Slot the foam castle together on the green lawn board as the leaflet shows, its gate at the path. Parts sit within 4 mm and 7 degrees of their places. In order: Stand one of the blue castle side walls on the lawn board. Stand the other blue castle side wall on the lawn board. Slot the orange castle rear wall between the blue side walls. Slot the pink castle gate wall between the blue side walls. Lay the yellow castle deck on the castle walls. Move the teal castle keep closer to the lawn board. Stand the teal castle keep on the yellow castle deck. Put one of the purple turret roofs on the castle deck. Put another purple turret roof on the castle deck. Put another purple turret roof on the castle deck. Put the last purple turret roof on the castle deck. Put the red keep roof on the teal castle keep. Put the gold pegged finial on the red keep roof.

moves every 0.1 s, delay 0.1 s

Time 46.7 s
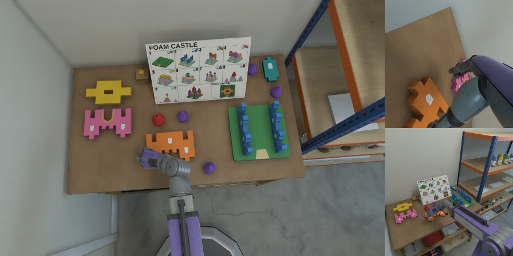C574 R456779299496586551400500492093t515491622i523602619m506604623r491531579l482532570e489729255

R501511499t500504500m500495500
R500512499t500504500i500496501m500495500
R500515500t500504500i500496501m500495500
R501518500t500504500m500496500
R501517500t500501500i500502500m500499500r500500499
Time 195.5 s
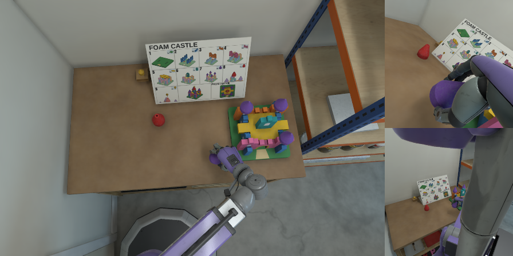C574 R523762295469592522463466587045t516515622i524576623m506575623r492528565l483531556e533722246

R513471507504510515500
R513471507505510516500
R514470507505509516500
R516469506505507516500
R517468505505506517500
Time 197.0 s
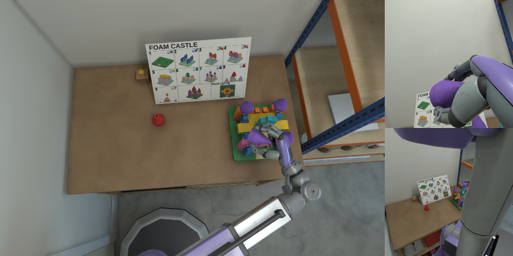C574 R552708301414523545527444578045t516515622i524576623m506575623r492529564l483531556e567714246

R523470497505496518500
R522471496505496518500
R521473495505495518500
R520477495505494518500
R519481495505493517500
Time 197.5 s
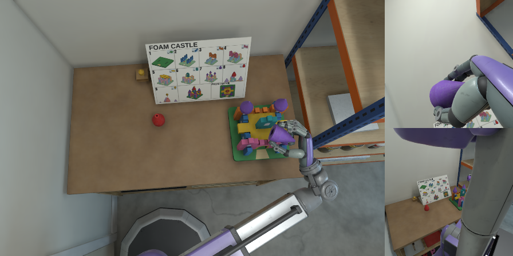C574 R564692298408489538538448577045t516515622i524576623m506575623r492529564l483531556e578714248

R515489496504494516500
R509500497502495514500
R504505499501496510500
R501503500501498505500
hold
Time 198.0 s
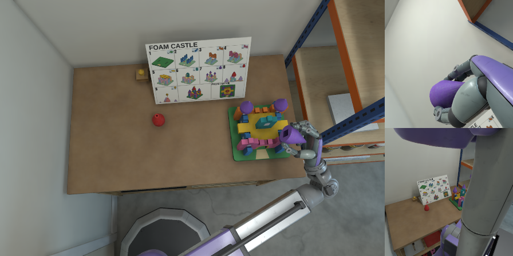C574 R570690296410468529542453578045t516515622i524576623m506575623r492529564l483531556e581720251

hold
R498501500496501497500
R497503501493503493500
R497505501491504491500
R496507501489504489500
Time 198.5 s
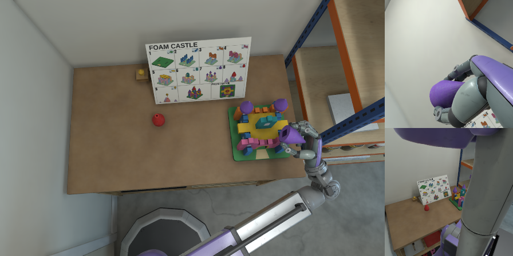C574 R569692297409478535541456580045t516515622i524576623m506575623r492529564l483531556e581717248

R496509502487505488500
R495510503487506487500
R494510503487505487500
R494511503486505487500
R494512504486506487500
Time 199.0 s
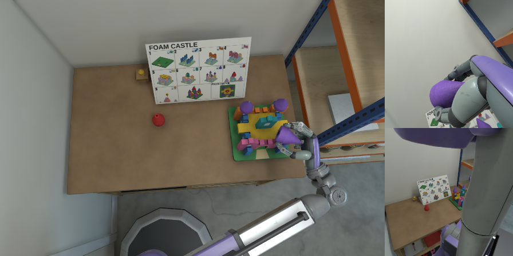C574 R567699299411509545540468586045t516515622i524576623m506575623r492529564l483531556e579707243

R494512504487506487500
R494511504487505487500
R494512504486505486500
R493513505486505487500
R492513505487505487500
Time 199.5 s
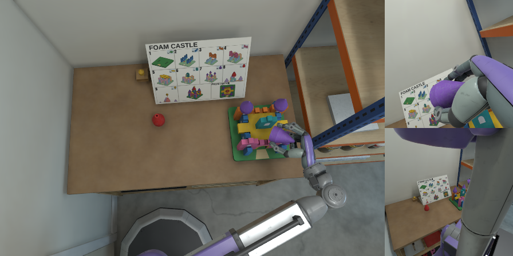C574 R565708301422541547543481588045t516515622i524576623m506575623r492529564l483531556e571698242

R493513505487505487500t499514497
R494513505486505487500
R493514505486506487500
R492514505487506487500
R492514505487505487500
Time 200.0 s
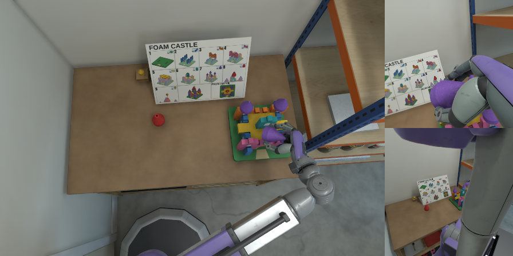C574 R562717304439568540549493587045t515516622i524576623m506575623r492529564l483531556e560691246

R493514506487505487500
R493514506487505487500t501513498
R493515506486505487500
R492515506486505487500
R492515506487505487500
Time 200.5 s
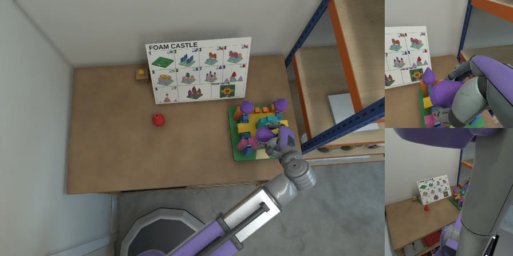C574 R560726307460589524556503583045t515516622i524576623m506575623r492529564l483531556e547687255

R493516506487505487500
R493516506486505487500
R493516506486505487500
R493517506487505487500
R493518506487505487500
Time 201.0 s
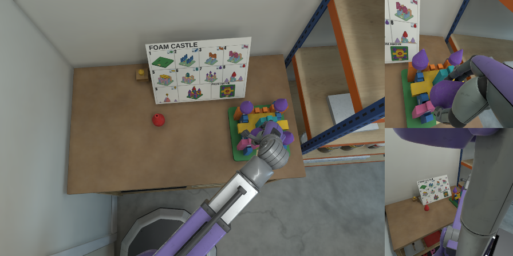C574 R557736309484599503565508575045t515516622i524576623m506575623r492529564l483531556e533689266

R494518505488505488500
R495517504490504490500
R496518503491503491500
R497520502494502494500
R498519501497501497500t502514498
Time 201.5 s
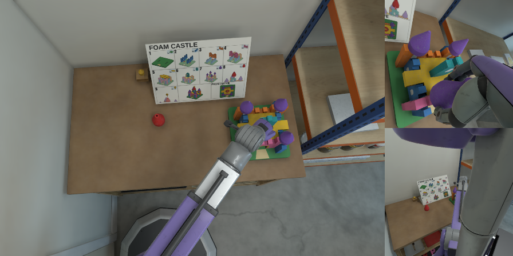C574 R556747311501599486572510569045t515516622i524576623m506575623r492529564l483531556e523696276

R500512499
hold
hold
R499499500
R499500500
R499504500
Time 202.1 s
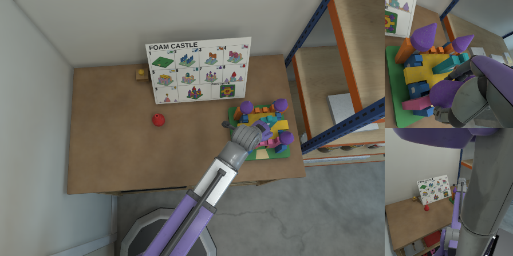C574 R556750311501599485572510569045t516516622i524576623m506575623r492529564l483531556e523699276

R500507499500501500500
R500507499
R499506499
R499503498t499513498
R500501497502500500500
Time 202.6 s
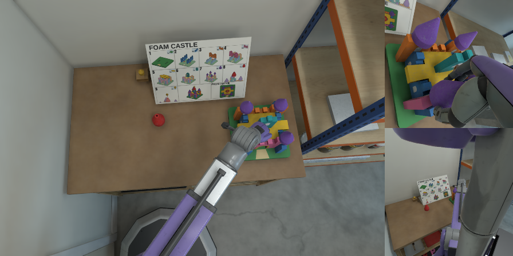C574 R556753310501599485573510568045t516516622i524576623m506575623r492529564l483531556e523702276

R500501496504500500500
R500502496507500500500
R500504498509500501500
R500505499508500501500
R499505499505500500500
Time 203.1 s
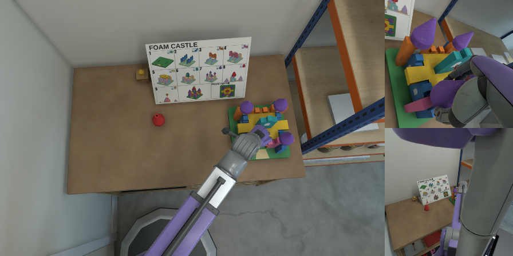C574 R556755309500600497573502569045t515515622i524576623m506575623r492529564l483531556e523705270

hold
hold
R500499500
Rt502514498
hold
R500502499t501507499i500498500m500495499
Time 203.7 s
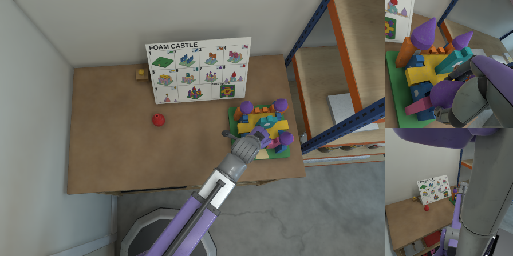C574 R556755309501600498573501569045t515515622i524576623m506575623r492529564l483531556e522705269

R501506499t499500500i500499500m500501500r500501500
R501506499t499499500i500501500r500500501
Rm500501500r500500499
Rt500499500i500501500m500501500r500500499
Ri500502500m500501500r500500499
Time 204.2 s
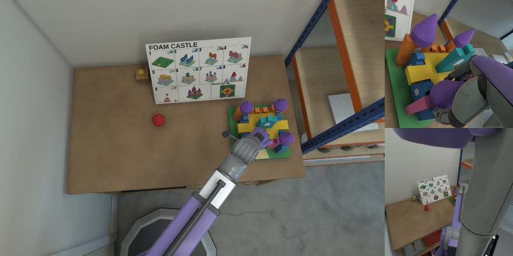C574 R557757309501600498573501569049t515514622i524578623m506577623r492529565l483531556e523707269

Rt500495500i500505500m500505500r500500501
Rt500492500i500509500m500510500r499500506l499500502
Rt500494500r499501507l499500507
Rt500498500r499501505l499500510
Rr500502508
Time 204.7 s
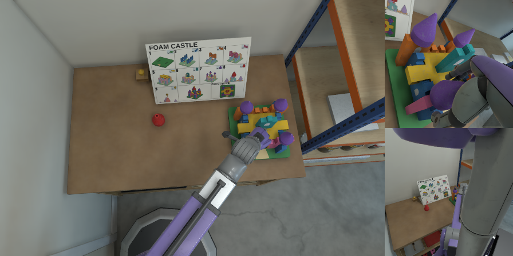C574 R557757309501600498573501569065t515506622i524587623m506587623r492530571l482531562e523707269

R499493500r500501503
R499483500r500501503
R498473500r500501503l500501505
R496465501500498501500l500501504
R485468505501495501500l500501502
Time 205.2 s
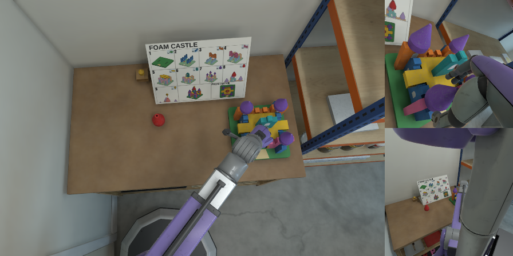C574 R556747309500600498572501569065t515507622i524587623m506587623r492532578l482532569e522698269

R468478511501492502500l500501501
R455491515501490503500
R451502517502489503500l500500501
R450509517502489503500
R450512517501490503500
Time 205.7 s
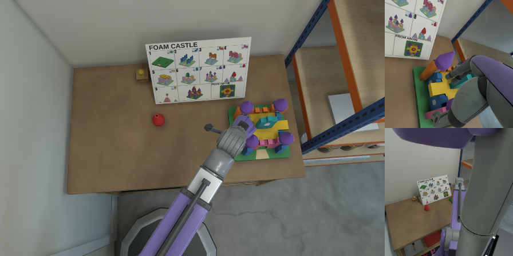C574 R533743317497600501558501581065t515507622i524587623m506587623r492532578l482532570e509695271

R450514517501490503500
R451515517502490503500
R452517516502490503500
R451518516501490503500
R452518516501491503500
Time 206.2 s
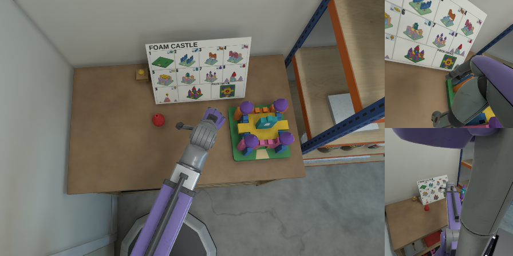C574 R507752327492600501542502591065t515507622i524587623m506587623r492532578l482532570e492703276

R452519516501491503500
R453520516502490503500
R452520516502490503500
R453521516501491503500
R453522516501490503500
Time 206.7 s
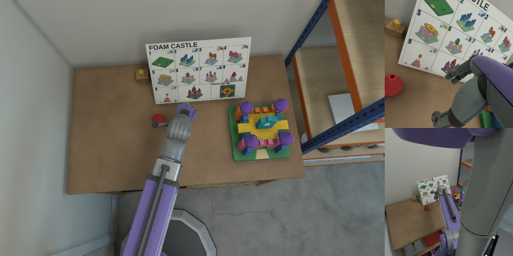C574 R481763336488599501526502597065t515507622i524587623m506587623r492532578l482532570e477712283

R456523515502490503500
R459524515502491503500
R466526512501492503500
R475528508501493503500
R486522505501495502500
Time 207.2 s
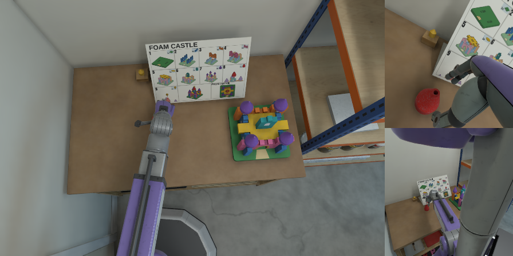C574 R461776343484599501510501600065t515507622i524587623m506587623r492532578l482532570e467724290

R495510502
R499502500
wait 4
R501500499
hold
R501499499
hold
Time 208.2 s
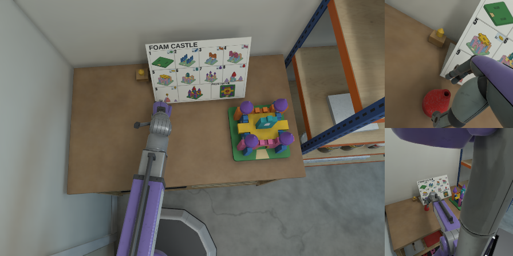C574 R460779344483598501508500600065t515507622i524587623m506587623r492532578l482532570e467726291

hold
R500509500t500498500i500502500m500502500
R500519500i500503500m500503500
R500522500
R500520499
R501517499
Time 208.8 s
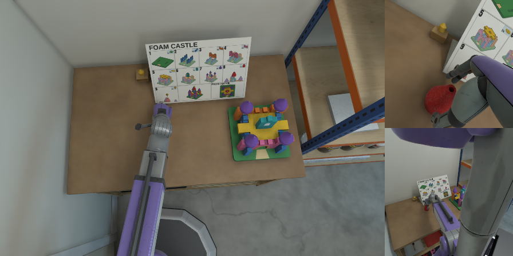C574 R460787344483598501508500600069t515506622i524590623m506590623r492532578l482532570e467733291

R501513499
R500509500
R500506500
hold
R500500499
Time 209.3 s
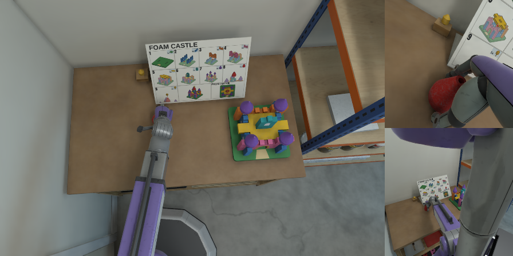C574 R460793344483598501508500600069t515506622i524590623m506590623r492532578l482532570e467738291

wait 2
Rt500503499i500499500m500499499
Rt500507499i500496500m500495499
Rt500510500i500493500m500492500
Rt500509500m500490500
Ri500494500m500495500
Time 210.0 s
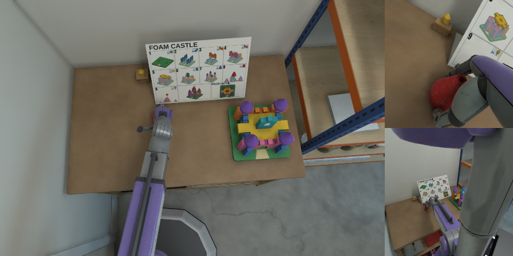C574 R460793344483598501508500600055t515514622i524584623m506583623r492532578l482532570e467738291

Rt500496500i500494500m501500500
Rt500499500i500497500m500498500r500499499
Rt500505499i499496500m500496499r500499496l501499497
R500498500t501512499i499497500m499493499l502499496
R500489500m500495499r500499496
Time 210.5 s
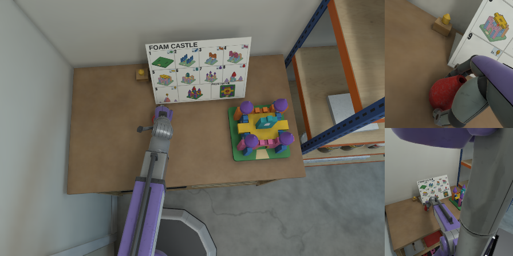C574 R460793344483598501508500600053t515513622i523581623m506581623r492531576l482531568e467737291

R500480499500500499500t500513498i500492500m500492499r500499496l502500496
R499479498499501495500r500499496l501499496
R498480498498501491500r500499496
R496478498497502487500r500499496l501499496
R496474497496502484500r500499496l501500496
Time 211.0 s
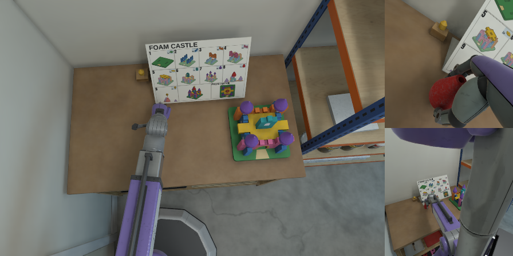C574 R459782343495600498510502599051t515514622i524580623m506580623r492529571l483530562e461727291

R496471496496502483500
R495470495495503483500r500499496l500500498
R495469495495503482500r500499496l500500498
R495469495495503482500
R495468495495503482500
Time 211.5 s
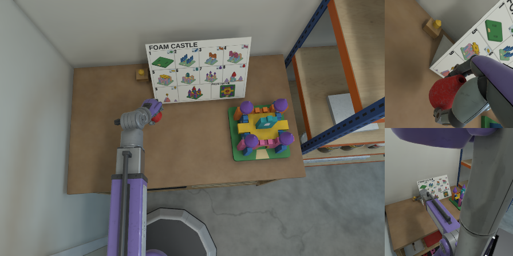C574 R458766340526596489517507598051t515514622i524580623m506580623r492528566l483530558e445713293

R495468495495502482500t501512498r499500497l500501499
R495468495495502482500
R496468495495503482500
R496468495495503482500
R495469495495502482500
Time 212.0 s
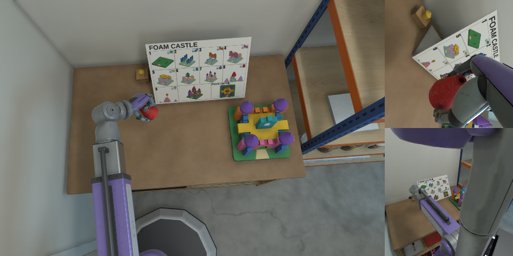C574 R457747338555581479524508597051t515514622i524580623m506580623r492528564l483531556e430703296

R496469494495502482500
R496469495495503482500
R496469495495503482500
R496470495495503482500
R497471494494503482500
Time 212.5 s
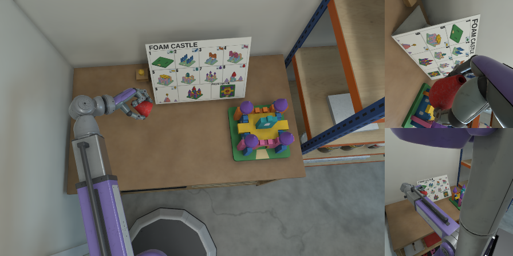C574 R455730334576557470532508595051t516514622i524580623m506580623r492528564l483531556e417698299

R497471495494503482500
R497472495495503482500
R497473495495502482500
R498475495495502482500
R498477495495503482500
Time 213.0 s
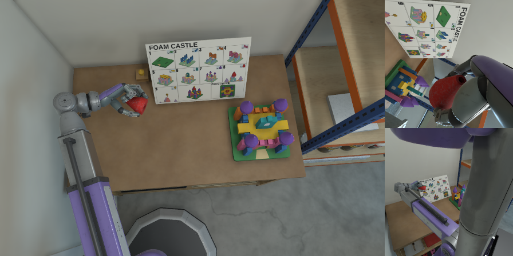C574 R453714331589527462538505592051t516514622i524580623m506580623r492528564l483531556e408697301

R498480495495503482500
R499485496495503483500
R500495497495503485500
R500504498496502487500
R500505498
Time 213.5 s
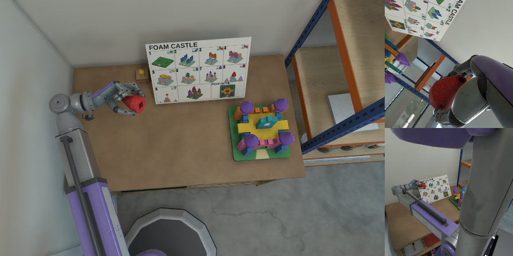C574 R452708330590497457543500590051t516514622i524580623m506580623r492528564l483531556e404705303

hold
hold
R501500500
hold
hold
R502499499
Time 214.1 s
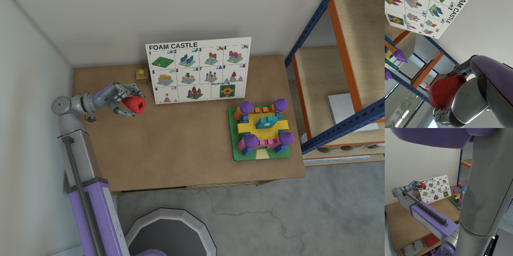C574 R452708329590495457543500590051t516514622i524580623m506580623r492528564l483531556e404707303

hold
hold
hold
R508500500501500504500
R517500500503501509500
R527500499505501513500
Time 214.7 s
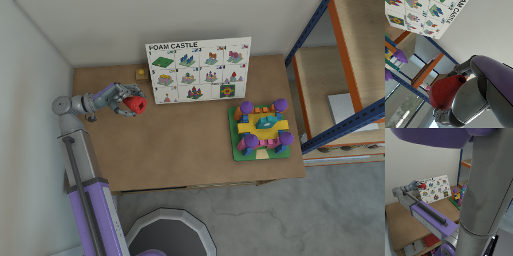C574 R455709329590500456544501590051t516514622i524580623m506580623r492528564l483531556e408704303

R534501499506501515500
R540502499506501516500
R545503500506500517500
R548503500507500518500
R549504499507501518500
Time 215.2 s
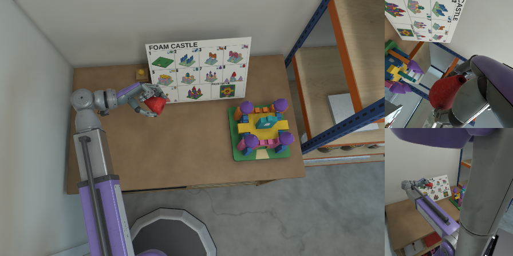C574 R475711329585530456545504589051t516514622i524580623m506580623r492528564l483531556e429693301

R550504499507501518500
R550503499507500518500
R551504499507500518500
R552504500507501518500
R553505500507501518500
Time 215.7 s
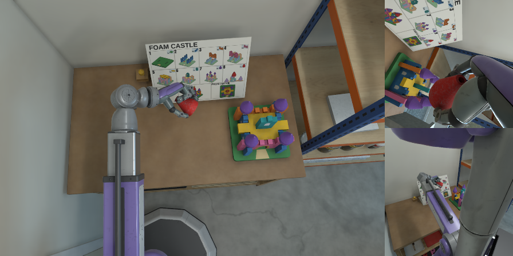C574 R502715329568562461544508589051t516514622i524580623m506580623r492528564l483531556e460683298

R553505499507500517500
R552505498507500517500
R552506499507501518500
R552506499507501518500
R552506499507501517500
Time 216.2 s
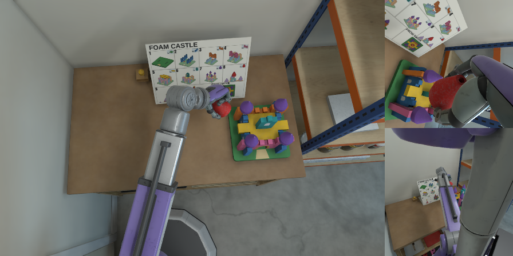C574 R529719329542585469543511590051t516514622i524580623m506580623r492528564l483531556e495677295

R551507499507501517500
R551508499507501518500
R549509499507501517500
R548509499507501517500
R544510498507501517500
